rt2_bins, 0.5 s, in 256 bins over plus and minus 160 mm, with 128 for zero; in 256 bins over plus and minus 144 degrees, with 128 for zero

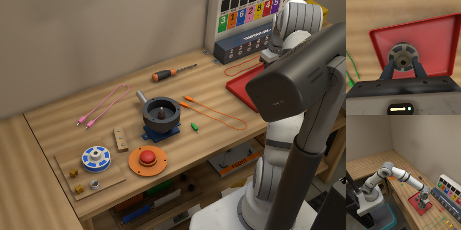R 495 -398 906, 0 0 -100, 0 100 0, 44. Base. Camera -334 593 1920, 59 -39 -71, -53 -84 2

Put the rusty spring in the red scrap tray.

0 129 190 159 128 128 128 162 128 128 128
